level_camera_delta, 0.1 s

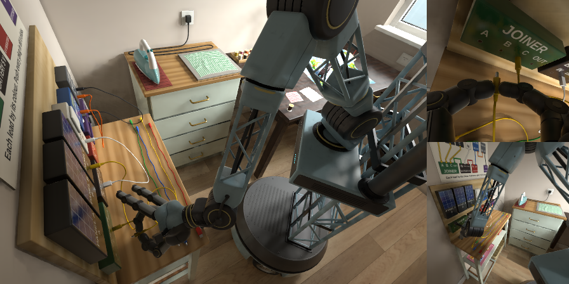R -153 657 204, -81 58 -7, -42 -50 76, 4, tips 0 -17 158, 30 124 158, 0 11 161, -30 126 155. Base. Camera 1519, 8 75 66, 99 -10 0

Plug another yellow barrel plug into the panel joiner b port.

R498500500500500500496t500507496i500500500m500488493r500500500 B500500500
